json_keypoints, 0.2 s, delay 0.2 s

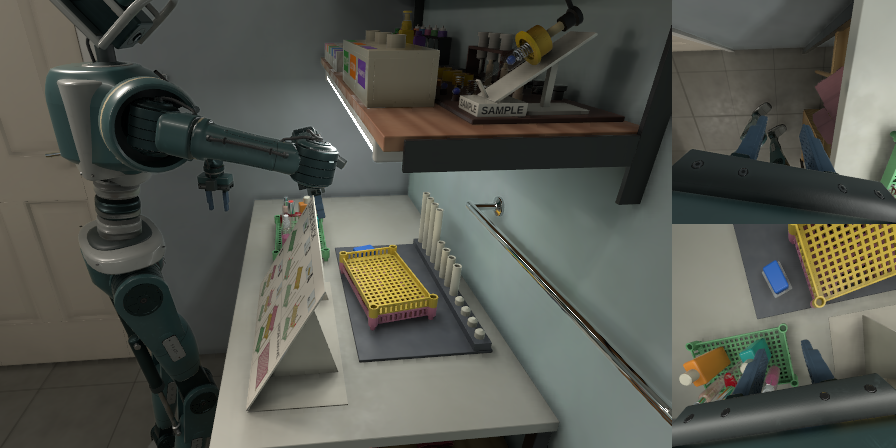R 469 -168 175, 17 -7 -98, -48 -88 -3, 47. L 331 270 62, 0 0 -100, 70 -71 0, 46. Base. Camera -150 -1090 670, 53 73 -44, 81 -59 0
{"right": {"points": [448.0, -160.2, 293.0, 484.9, -138.6, 175.9, 452.3, -197.6, 174.2]}, "left": {"points": [331.1, 270.2, 182.0, 354.5, 247.0, 62.0, 308.3, 293.7, 62.0]}, "base": [0.0, 0.0, 0.000]}

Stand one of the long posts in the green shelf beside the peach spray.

{"right": {"points": [514.0, -184.5, 266.4, 579.5, -178.2, 161.5, 552.2, -233.2, 159.1]}, "left": {"points": [330.9, 270.0, 182.0, 354.4, 246.8, 62.0, 308.1, 293.5, 62.0]}}
